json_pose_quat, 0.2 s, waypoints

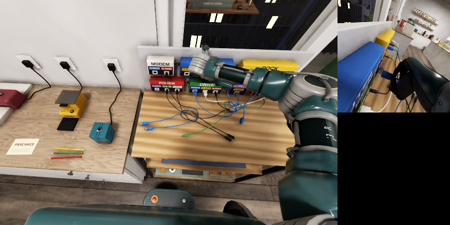R 606 -245 173, 25 -26 -93, -11 -96 24, 0, tips 17 37 106, 19 52 108, 6 45 63, -10 42 56, -22 42 51. Base. Head 3 57. Camera 124 0 665, 54 3 -84, 5 -100 0
{"arm": {"position": [0.606, -0.245, 0.173], "rotation": [0.127, 0.982, -0.040, 0.133], "gripper": 0.000, "thumb": [0.017, 0.037, 0.106], "index": [0.019, 0.052, 0.108], "middle": [0.006, 0.045, 0.063], "ring": [-0.010, 0.042, 0.056], "little": [-0.022, 0.042, 0.051]}, "base": [0.000, 0.000, 0.000], "head": [0.050, 1.001]}

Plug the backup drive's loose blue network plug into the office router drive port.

{"arm": {"position": [0.610, -0.245, 0.171], "thumb": [0.020, 0.052, 0.097], "index": [0.022, 0.038, 0.098], "middle": [0.006, 0.044, 0.064], "ring": [-0.009, 0.041, 0.057], "little": [-0.022, 0.042, 0.050]}, "base": [0.000, 0.000, 0.001], "head": [0.048, 1.000]}
